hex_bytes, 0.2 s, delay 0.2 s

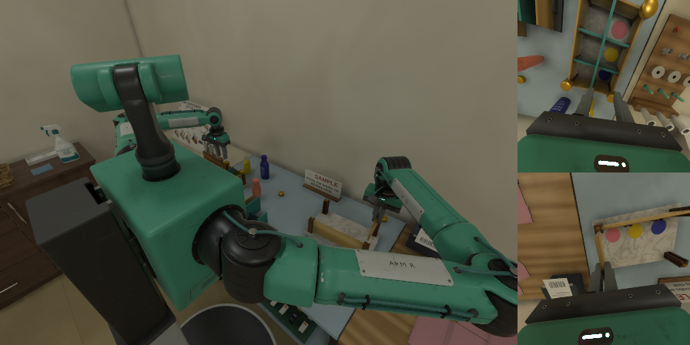R 372 610 580, 0 100 1, -78 -1 63, 5. L -223 592 1042, 2 100 2, -78 0 63, 38. Base. Camera 772, -3 56 83, 100 6 0

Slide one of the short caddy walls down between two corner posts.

7F6800875800800800FFF800800800800800800A6B800800800
